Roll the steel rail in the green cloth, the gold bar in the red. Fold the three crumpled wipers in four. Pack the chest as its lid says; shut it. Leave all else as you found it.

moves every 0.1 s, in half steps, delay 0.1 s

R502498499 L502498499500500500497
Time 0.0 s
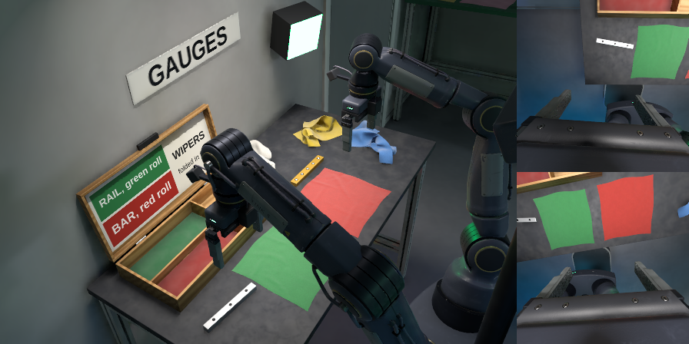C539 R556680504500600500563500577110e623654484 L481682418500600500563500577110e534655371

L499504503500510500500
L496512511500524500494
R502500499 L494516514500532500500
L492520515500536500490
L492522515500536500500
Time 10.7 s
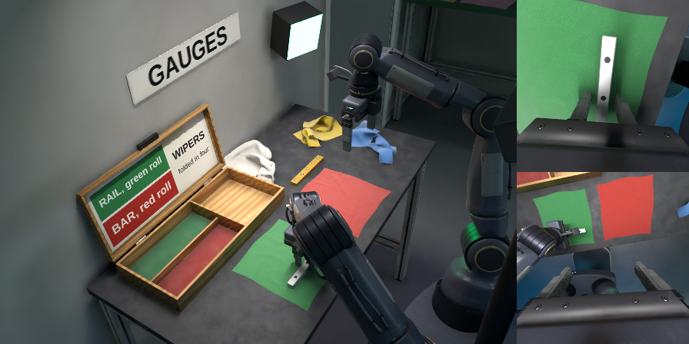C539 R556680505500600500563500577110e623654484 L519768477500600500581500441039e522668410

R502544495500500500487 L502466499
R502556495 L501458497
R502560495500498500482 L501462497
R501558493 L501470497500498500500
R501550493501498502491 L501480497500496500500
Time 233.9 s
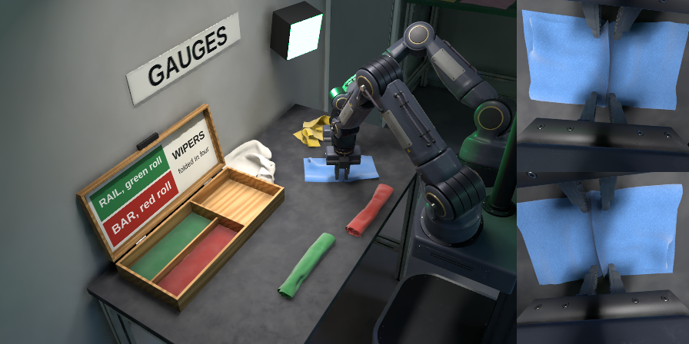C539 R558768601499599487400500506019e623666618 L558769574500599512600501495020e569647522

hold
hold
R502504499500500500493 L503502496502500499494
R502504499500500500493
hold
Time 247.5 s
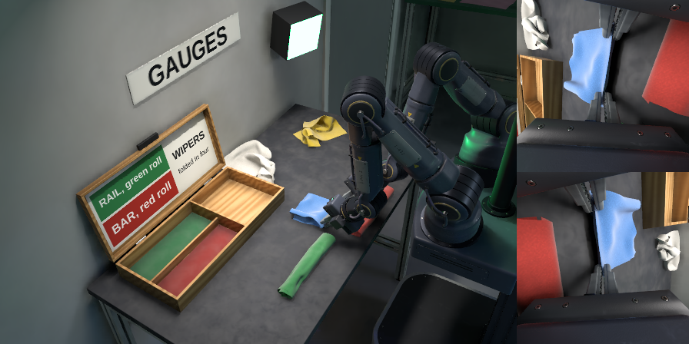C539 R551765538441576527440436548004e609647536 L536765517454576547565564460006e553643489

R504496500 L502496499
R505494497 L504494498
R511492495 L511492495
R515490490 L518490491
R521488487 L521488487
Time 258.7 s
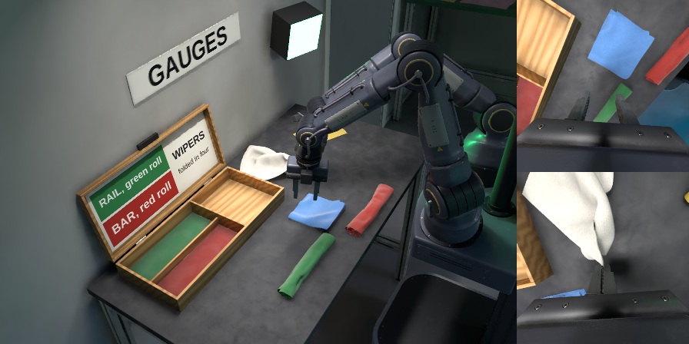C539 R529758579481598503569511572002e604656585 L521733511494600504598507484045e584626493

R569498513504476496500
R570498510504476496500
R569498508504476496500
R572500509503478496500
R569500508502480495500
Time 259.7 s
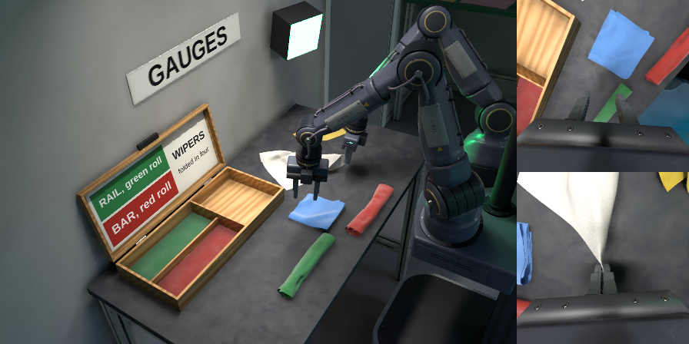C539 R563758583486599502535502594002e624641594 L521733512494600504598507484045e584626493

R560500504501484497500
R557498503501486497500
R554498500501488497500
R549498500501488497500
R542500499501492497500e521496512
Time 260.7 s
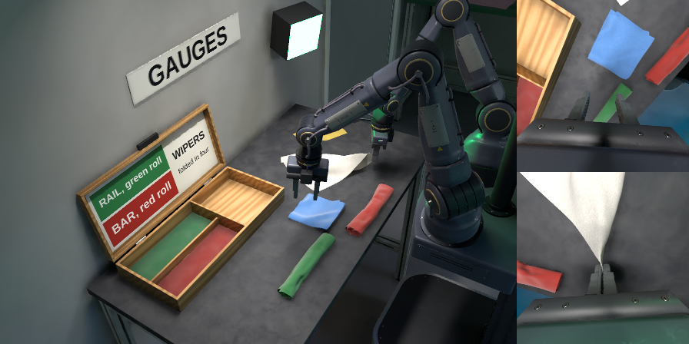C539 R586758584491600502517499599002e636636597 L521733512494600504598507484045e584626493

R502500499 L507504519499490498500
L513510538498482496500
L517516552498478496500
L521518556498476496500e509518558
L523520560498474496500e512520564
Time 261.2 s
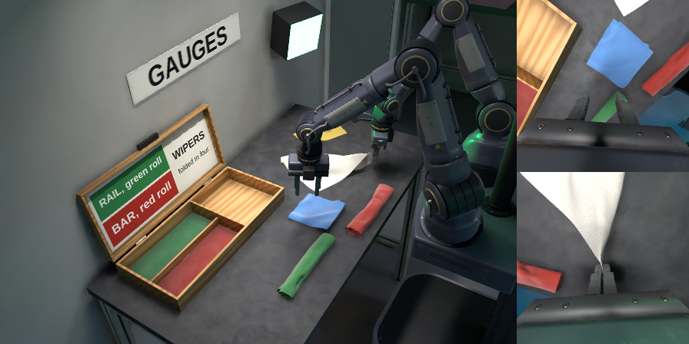C539 R586758585491600502517499599002e636636597 L523735517495600503600505493045e585627500

L523522564498472496500e509524563
L522522563500472496500e508524556
L522524563501474497500
L522526563499474498500
L521524556499476498500
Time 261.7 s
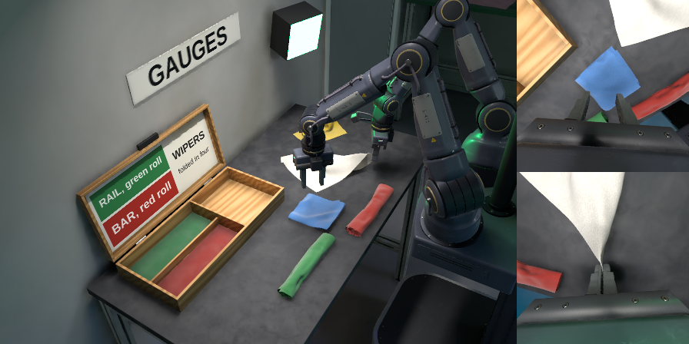C539 R586758585491600502517499599002e636636597 L529741534499600500598501518045e588634516

L521526556500478500500
L521528555502482499500
L519530551502482499500
L521532550500482500500e513534545
L521532550501484502500e517534543
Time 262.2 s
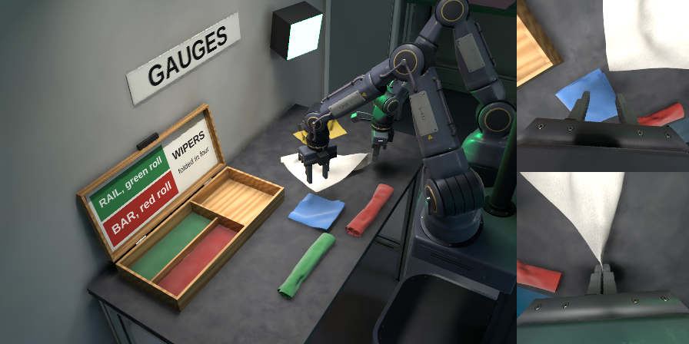C539 R586758585491600502517499599002e636636597 L535749551500600499592500539045e591641528

L521532546501486502500e512532537
L517528538502488499500e506530530
L513524531502490499500e505526524
L509514518e502516513
Le500506504
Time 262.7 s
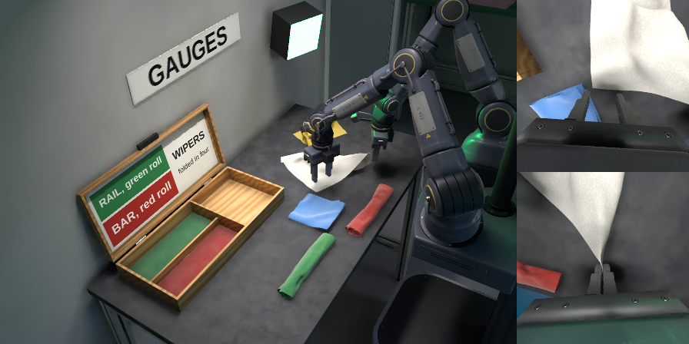C539 R586758585491600502517499599002e636636597 L539758562500600500586500550045e594649537

L502498499500500500500
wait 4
L499498498
L498498496
hold
hold
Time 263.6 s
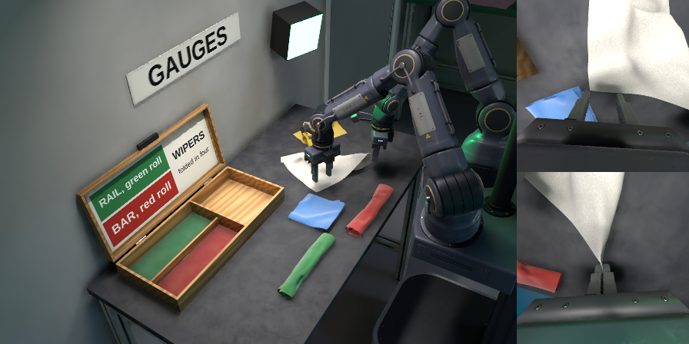C539 R586758585491600502517500599002e636636597 L539758563500600500586500551045e594650537

hold
L501512497
L501524497500498500500
L501530497
L501528497500498500500
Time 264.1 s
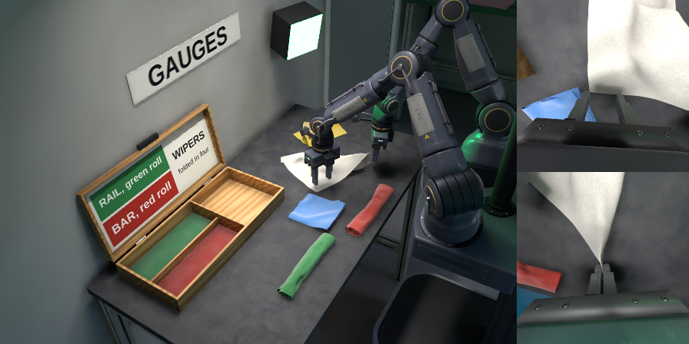C539 R586758585491600502517500599002e636636597 L539762563500600499586500552045e593651538

L503528496500498500500
L501526497
L501522497
L502518499
hold
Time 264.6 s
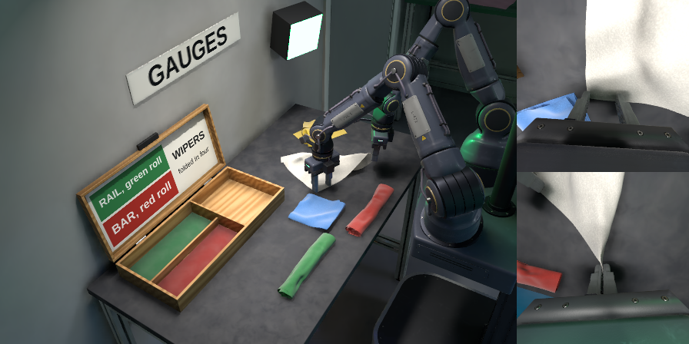C539 R586758585491600502517500599002e636636597 L539769563500600499585501553045e591655541

L502504499
hold
hold
L502504499500500500494
hold
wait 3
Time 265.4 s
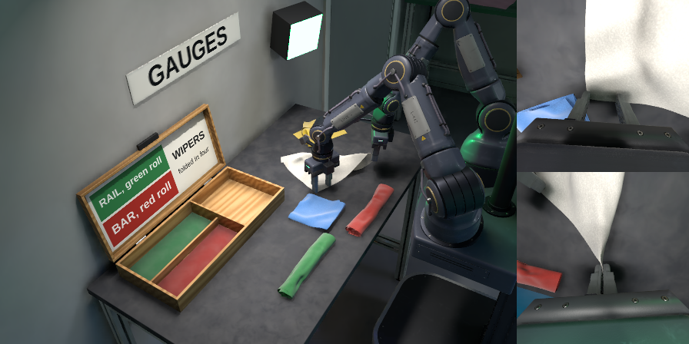C539 R586758585491600502517500599002e636636597 L539769563500600500585500552039e590655541

L501504497
L502504499500500500494
L504504498
L504504500500500500494
L507504501
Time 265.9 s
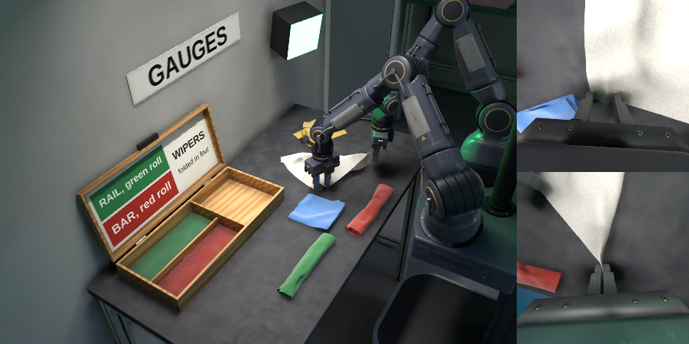C539 R586758585491600502517500599002e636636597 L539769563500600500585500552033e590655541

L507504501498500501494
L507504501
L507504501500500500494
hold
L506504499500500500492
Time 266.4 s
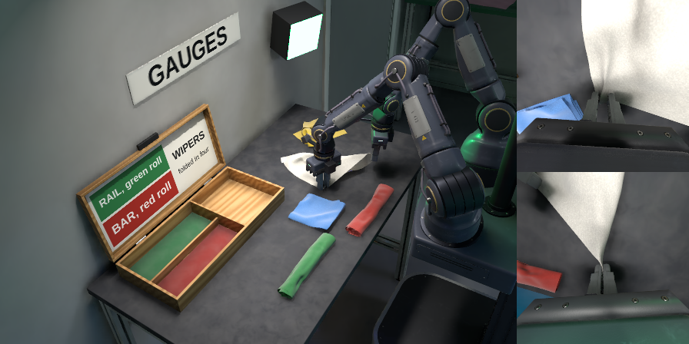C539 R586758585491600502517500599002e636636597 L541769564500600500585500552015e591655541

L507504501
L506504499500500500495
L507504501
L507504501
L507504501
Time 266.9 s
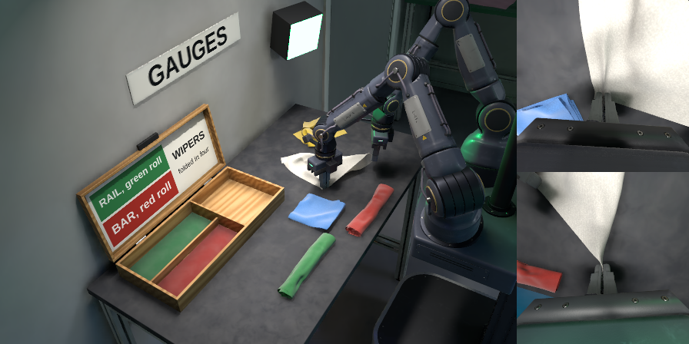C539 R586758585491600502517499599002e636636597 L542769565500600500585500552002e592655541

L506504499
hold
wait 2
R502494499500496500500 L506488499
R504488500503494501500 L507470501500504500500
R507480501504494500500 L505452502500506500500
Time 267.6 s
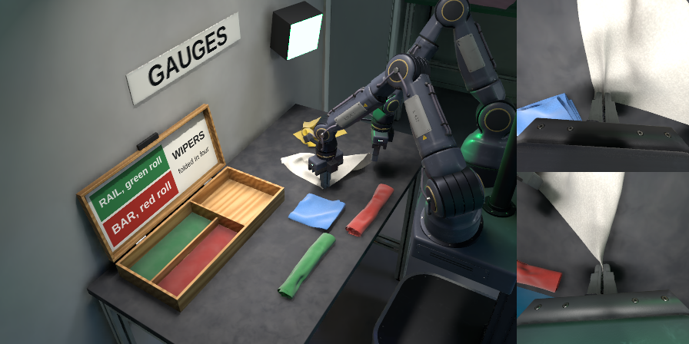C539 R586758585491600502516500599002e636636597 L543768565500600500585500552002e593654541

R509476500505492497500 L504444500500506500500e521476487
R508472498504490496500 L504442503500508500500
R508466498503488496500 L504442503498510501500
R509458496501484493500 L503438501497510499500
R513450494501482488500 L505436502496512497500
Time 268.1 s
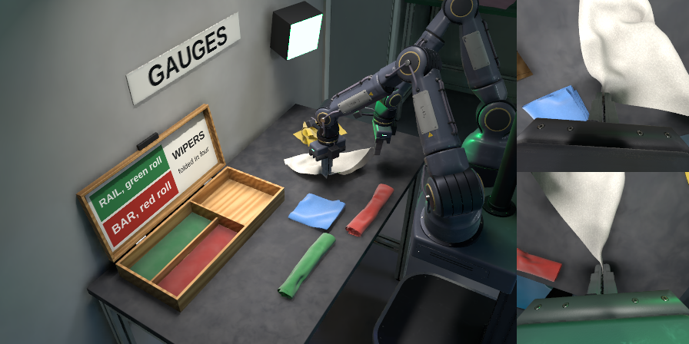C539 R588752585493600505509496600002e642633596 L544756566500600500588500547002e598647536

R513444491500480487500 L505434502495514498500
R514440488498480487500 L504432500495514498500
R514438488497484486500 L504434500495514498500e511484486
R514436488498488487500 L503434501495514498500e509488487
R513438489499492489500 L502434499495512498500e504488487
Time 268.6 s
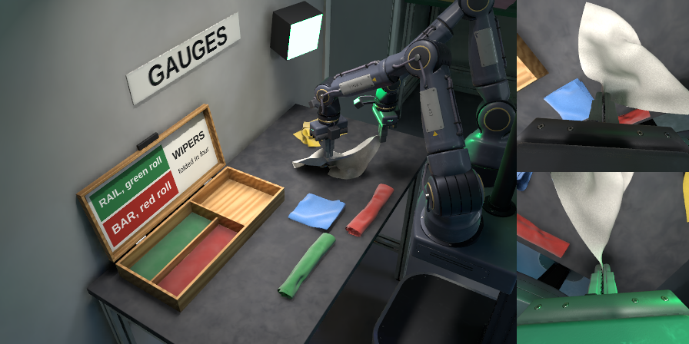C539 R592736583503600503490497599002e650630595 L545737567501600495594501535002e601641531

R511440490499496489500 L502436499494512496500e500490487
R509442491500500491500 L500438500494512496500e499492489
R508440489500500491500 L496436502495510498500
R507438487501500493500 L496436502493510499500
R505438488501500493500 L496438502493510499500
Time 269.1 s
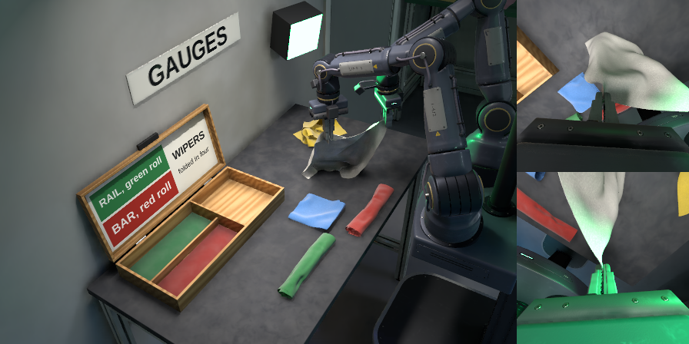C539 R594721581511599503487499599002e657627592 L545721567502600490597500526002e602638527

R505438488499500494500 L495440503493510499500
R505440488499500494500 L495442503493508499500
R505444488501500493500 L496446504492508497500
R504450489 L495450503492506497500
R502452490500500496500 L495454503495506498500e489510510
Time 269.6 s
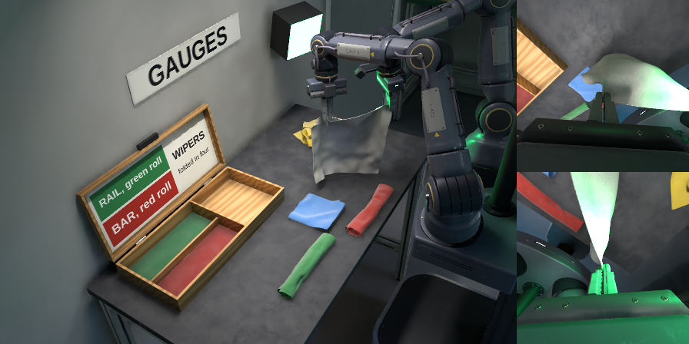C539 R596705578517598503487500599002e660626589 L543705568502599484598501518002e599637526

R502460490 L496462502496506500500
R503476492 L498478501
hold
hold
hold
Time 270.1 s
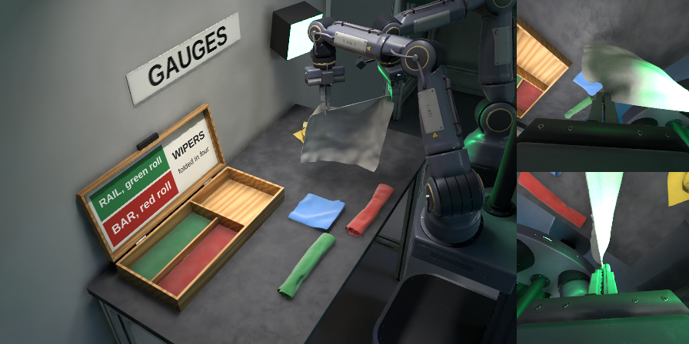C539 R596695576520598503487500599002e660625588 L542696569502598479599501513002e597639527

hold
hold
R498500496
hold
hold
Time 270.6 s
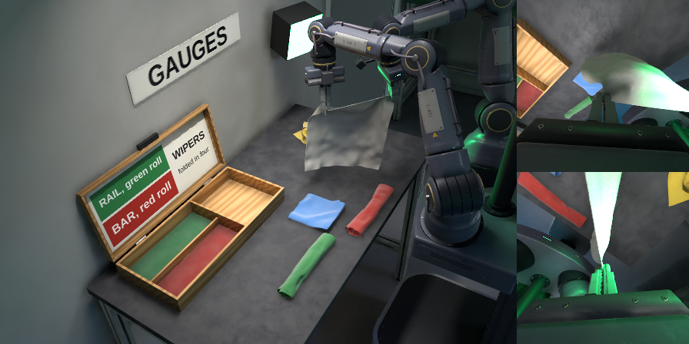C539 R596696576520598503487500599002e660625588 L542696569502598479599501513002e598639527

R501500497
hold
hold
hold
hold
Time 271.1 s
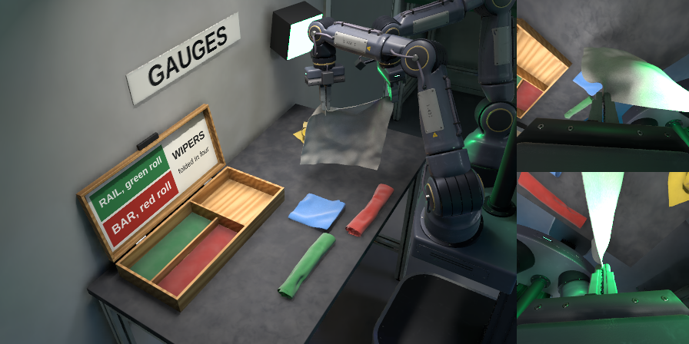C539 R596696576520598503487500599002e660625588 L542696569502598479599501513002e598639527

hold
hold
hold
hold
hold
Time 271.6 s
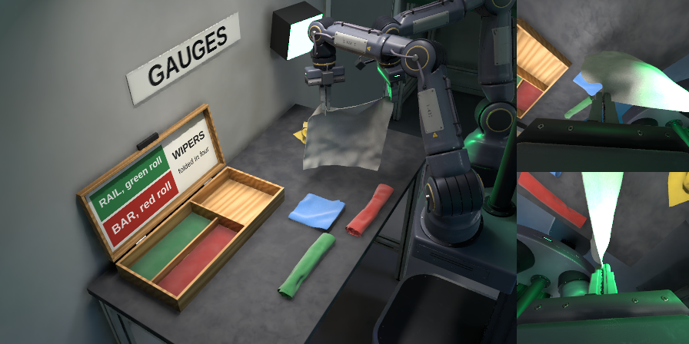C539 R596696576520598503487500599002e660625588 L542696569502598479599501513002e598639527

hold
hold
hold
hold
hold
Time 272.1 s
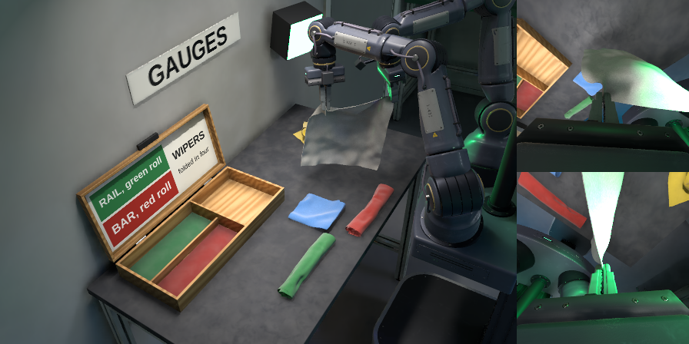C539 R596696576520598503487500599002e660625588 L542696569502598479599501513002e598639527

hold
hold
hold
hold
R503498501 L502504495
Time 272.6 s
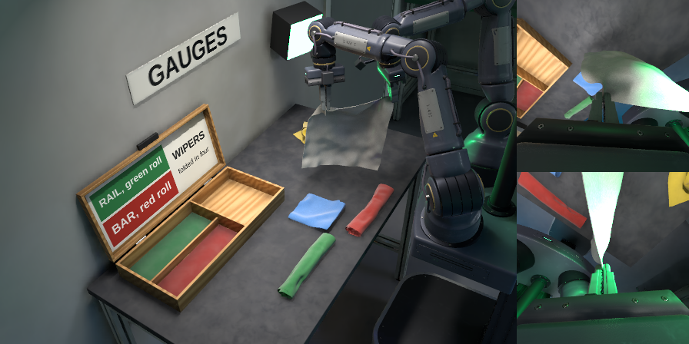C539 R596696576520598503487500599002e660625588 L542696569502598479599501513002e598639527

R503498505 L503510492497500499500
R504498507 L504514489495500498500
R504500507 L503518487495500498500
R504500507 L503520487496500500500
R504498509 L503518487494500501500
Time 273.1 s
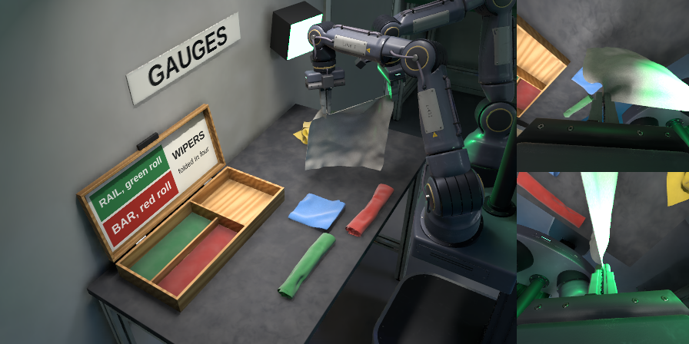C539 R596696578520598503487500599002e661625589 L542699568503597476599500514002e598639528

R504498509 L501516488
R504498507 L499514489496502500500
L498508492
hold
hold
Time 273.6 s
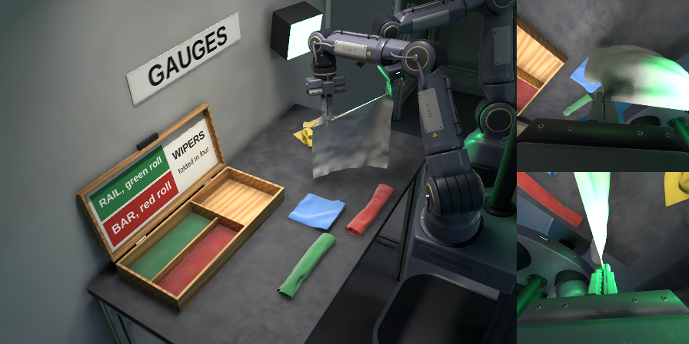C539 R596696580520598503487500599002e661625589 L543703566504596472599500513002e598640529

hold
hold
hold
hold
hold
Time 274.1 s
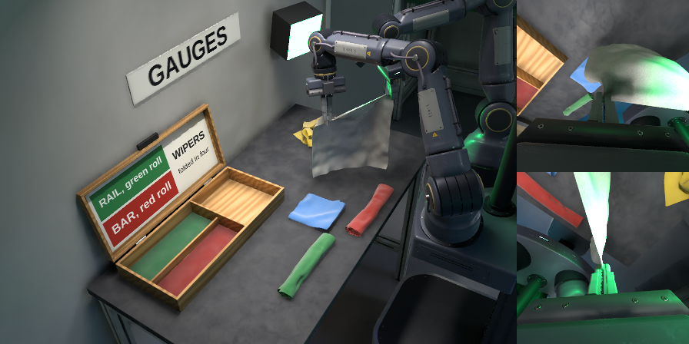C539 R596696580520598503487500599002e661625589 L543703566504596472599500513002e598640529

hold
hold
hold
hold
hold
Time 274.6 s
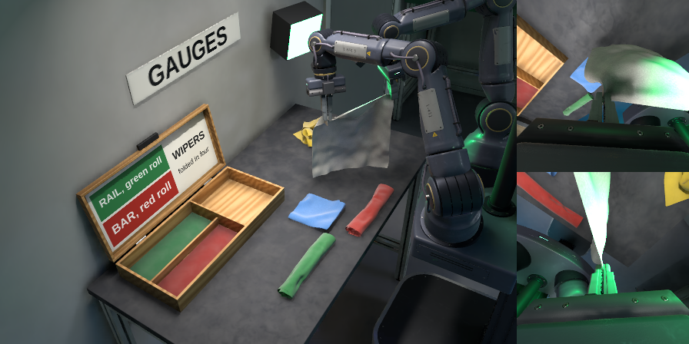C539 R596696580520598503487500599002e661625589 L543703566504596472599500513002e598640529

hold
hold
hold
hold
R504512504 L496508502
R503524510 L497518508
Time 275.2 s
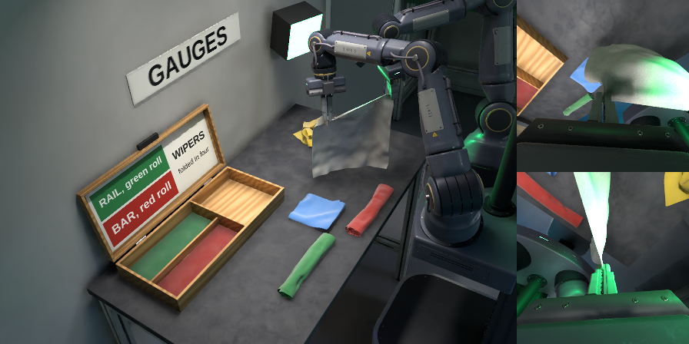C539 R596696580520598503487500599002e661625589 L543703566504596472599500513002e598640529

R501534515 L496528513
R500536518 L495530516
R501538520 L496532518501500502500
R500540522 L495534521
R499540525 L496536522
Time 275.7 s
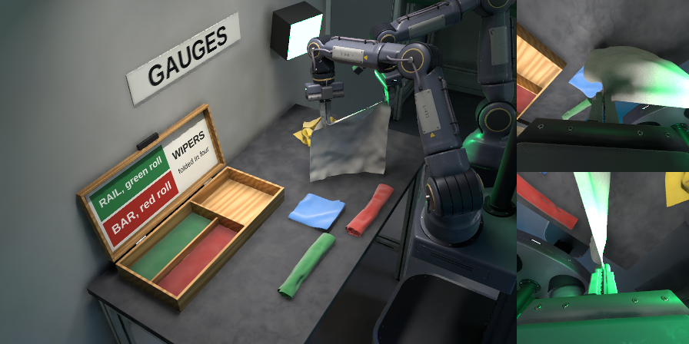C539 R596705584520598503487500599002e659626590 L543710570504596472599500513002e597644533

R500542527 L496540527
R500540527 L495538530e490536530
R499538530 L493536530
R498536532 L493536535
R497534535 L492534538503500501500
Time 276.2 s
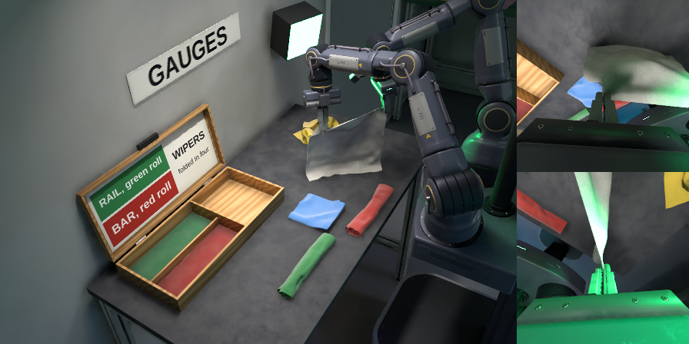C539 R595715592520598503487500599002e656628594 L542720578504596472599500513002e594652539

R496534538 L492534538505500502500
R497532539 L493532539508500503500
R496530538 L492530538508500503500
R498532537 L492530538507500501500
R497532535 L492530538507500501500
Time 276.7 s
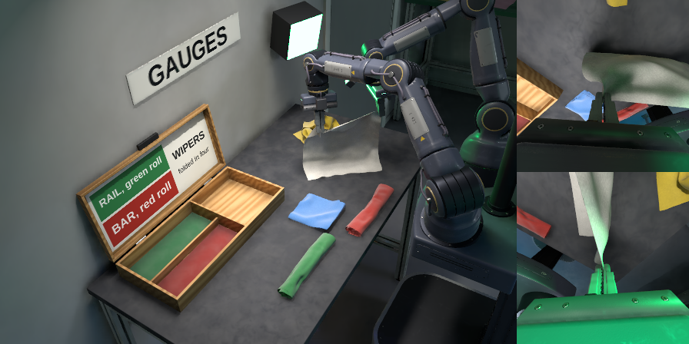C539 R594724601520598503487500599002e652631598 L540729588503597475599500514002e590661544

R497532535502500499500 L494530537508502503500
R498534532 L495532534508502503500
R498536532504500500500 L495532534508500503500
R497534530507498501500 L494532532510500502500
R496534529507498501500 L493532530510500502500
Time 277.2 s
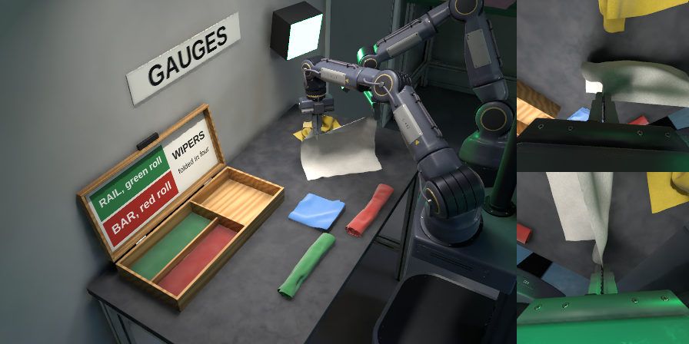C539 R592734611520598504487499599002e647635602 L539738599502598482599501513002e585670548

R497534526507500501500 L492528529510500502500
R499532525507500501500 L494528528507500501500
R500528522507500501500 L496524524507500501500
R500522518507500501500 L497522517507500501500
R500512509 L498512510
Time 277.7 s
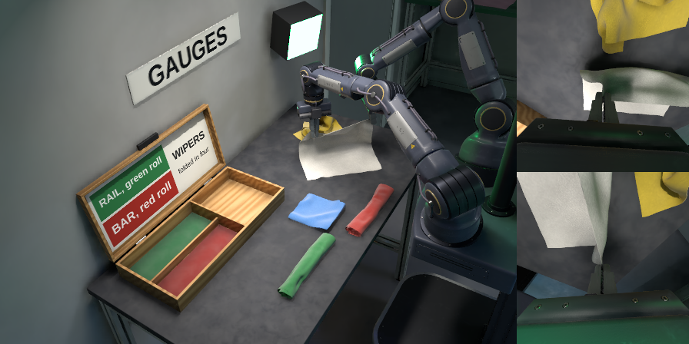C539 R591742618519598509486493599002e643639605 L538745606501599488599500513002e582678550

hold
hold
hold
hold
R498496487505502502500 L496492487
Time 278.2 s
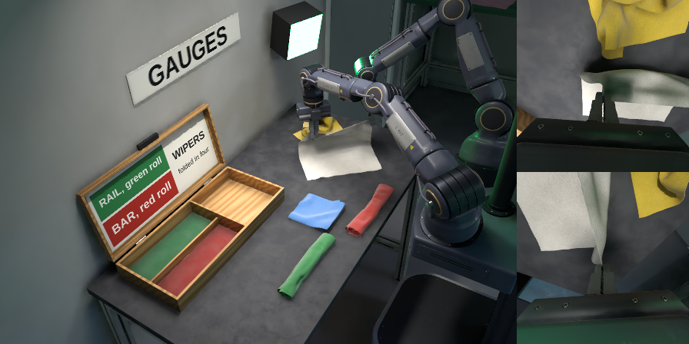C539 R591744620519597512486491599002e641639605 L537748609501600491599500514002e581679550

R496494478510506502500 L495488476
R495492467513508503500 L493486468501500502500
R496496464515510504500 L494492465
R496500464516510505500 L495498462e517470494
R497506463514510506500 L496504464503500501500e517472494
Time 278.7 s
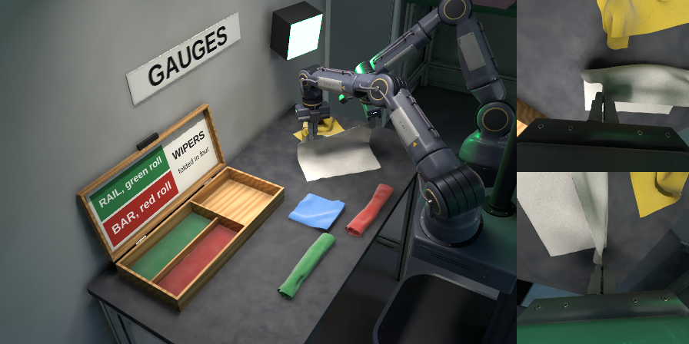C539 R590744614518596520493481598002e640637601 L536746602501600491599500514002e584672548

R497512459514510506500 L496508462e513472491
R497518459514510506500 L498514461503500501500e511474490
R498522461513508507500 L496518462505500502500e509476491
R500524460513508509500 L497522463
R501524462513508507500 L500522464503500501500
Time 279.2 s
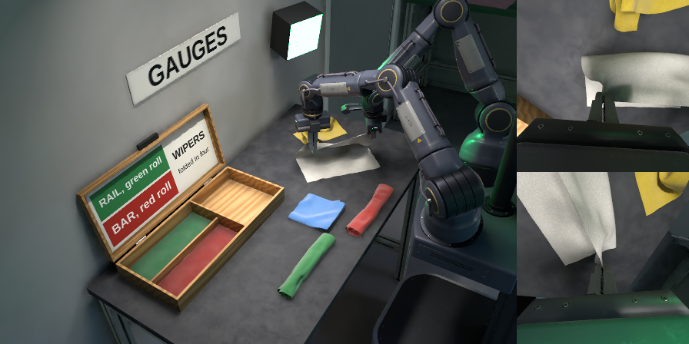C539 R589748604514594531503469595002e634636594 L535750593500600495599500514002e588664546

R500524464513508507500e465508479 L499522467503500501500
R502524468513508507500 L498520470504502500500
R503524470511506508500 L501522470
R503526470511506508500 L502524472503500501500
R504526471510506506500 L501524475504500503500
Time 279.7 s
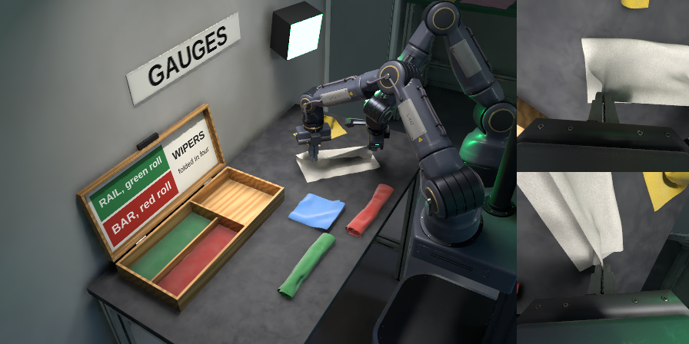C539 R588755596510591540511459591002e626637587 L534756585501600497599500514002e588660543

R504526473510506506500 L501524475
R504524476510506506500 L502524477503500501500
R505522479510504506500 L502522481
R504520482507504505500 L501518484
L501510488
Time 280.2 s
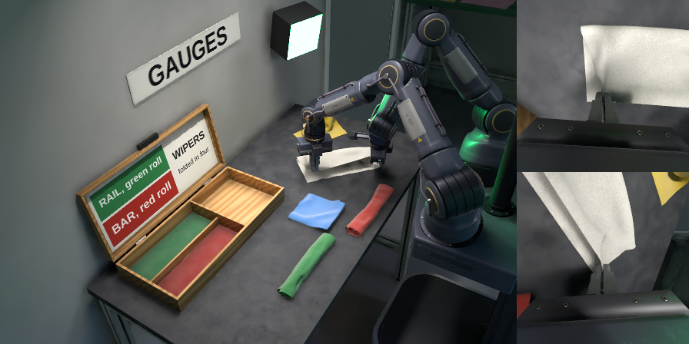C539 R589762589506588548518452586002e616640579 L535763579500600499599500514002e587659542

R503504496
hold
hold
R502498499502504499500 L499500498
R502500499501508497500 L500502496501498502500
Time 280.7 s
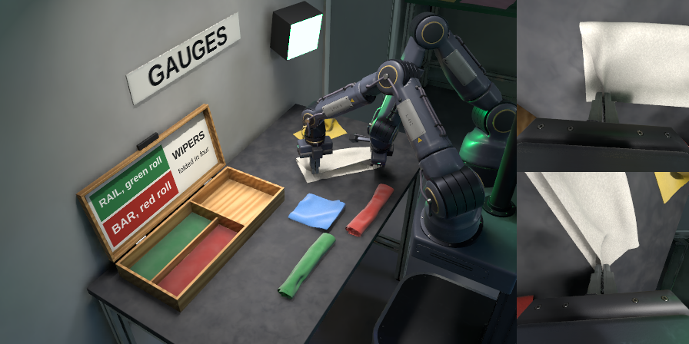C539 R589763588506587548520451585002e614641577 L535764578500600499599500514002e587659542

R502502499501512497500 L499502494501496502500
R502502499501514497500 L499502494500496500500
R502500499503516496500 L499502494500496500500
R500500500503516496500 L499502494500496500500
R502502499503516496500 L499502494501496502500
